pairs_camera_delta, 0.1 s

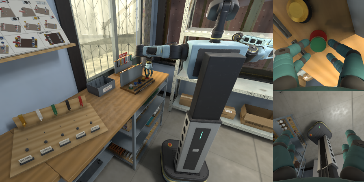R 821 -250 1199, -1 86 52, 67 39 -64, 112, tips 19 -66 131, 19 66 131, -19 66 131, -19 -66 131. L 130 -179 1472, 0 85 52, -38 -49 79, 38, tips 18 27 131, 19 -27 131, -19 -26 131, -19 27 131. Base. Camera 676, 0 -86 -52

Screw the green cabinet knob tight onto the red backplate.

R: position x=+0 y=+0 z=+0 rotation rx=+0.0 ry=+0.0 rz=+0.1 index index_x=+0 index_y=+0 index_z=+0 middle middle_x=+0 middle_y=+0 middle_z=+0 ring ring_x=+0 ring_y=+0 ring_z=+0 | L: position x=-5 y=-3 z=+5 rotation rx=+0.1 ry=-29.5 rz=-17.9 thumb thumb_x=+0 thumb_y=+0 thumb_z=+0 index index_x=+0 index_y=+0 index_z=+0 middle middle_x=+0 middle_y=+1 middle_z=+0 ring ring_x=+0 ring_y=+0 ring_z=+0 | base forward=+0 left=+0 turn_left=+0.0
